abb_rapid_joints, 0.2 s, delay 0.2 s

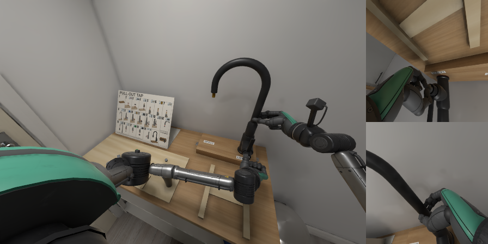R joints 44 19 -32 92 46 -43 66, 628 23 1034, 15 90 -40, 99 -16 1, 19, tips 22 32 123, 22 66 125, 5 65 125, -10 43 56, -22 42 51. L joints 47 26 -74 110 -6 -73 -73, 527 11 907, 98 19 -1, -8 49 87, 0, tips 18 -39 105, 19 -56 105, 6 -43 74, -10 -40 66, -21 -39 60. Torso joints 270. Base. Head 32 31. Camera 117 47 1340, 67 46 -59, 53 -84 -5
T_ROB_R: MoveAbsJ [43.8,19.1,-32.4,91.9,46.2,-43.0,65.7], vmax, fine, tool0;
T_ROB_R: g_MoveTo 18.7;
T_ROB_R: Set_thumb [22.1,31.7,123.0];
T_ROB_R: Set_index [22.3,66.3,125.2];
T_ROB_R: Set_middle [5.4,64.5,124.7];
T_ROB_R: Set_ring [-9.9,43.1,56.2];
T_ROB_R: Set_little [-21.8,41.9,50.6];
T_ROB_L: MoveAbsJ [47.3,26.2,-73.7,110.4,-6.2,-73.1,-73.0], vmax, fine, tool0;
T_ROB_L: g_MoveTo 0.0;
T_ROB_L: Set_thumb [17.9,-39.4,104.7];
T_ROB_L: Set_index [19.2,-55.7,105.3];
T_ROB_L: Set_middle [6.3,-43.4,74.3];
T_ROB_L: Set_ring [-9.7,-40.4,65.9];
T_ROB_L: Set_little [-21.3,-39.3,59.9];
Set_torso [270.1];
Set_base [0.0,0.0,0.0];
Set_head [32.4,31.3];

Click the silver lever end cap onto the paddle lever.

T_ROB_R: MoveAbsJ [44.1,18.8,-32.5,91.2,46.5,-43.1,65.6], vmax, fine, tool0;
T_ROB_R: g_MoveTo 4.0;
T_ROB_R: Set_thumb [25.5,66.1,105.4];
T_ROB_R: Set_index [20.5,46.3,118.0];
T_ROB_R: Set_middle [5.7,47.5,117.4];
T_ROB_R: Set_ring [-10.0,42.9,56.0];
T_ROB_R: Set_little [-21.4,41.9,50.5];
T_ROB_L: MoveAbsJ [48.3,26.4,-72.8,108.6,-5.3,-71.6,-73.8], vmax, fine, tool0;
T_ROB_L: Set_thumb [20.1,-54.0,96.3];
T_ROB_L: Set_index [21.6,-41.7,98.8];
T_ROB_L: Set_middle [6.4,-43.4,69.0];
T_ROB_L: Set_ring [-9.7,-40.3,61.0];
T_ROB_L: Set_little [-20.4,-39.3,56.7];
Set_base [0.2,0.1,0.0];
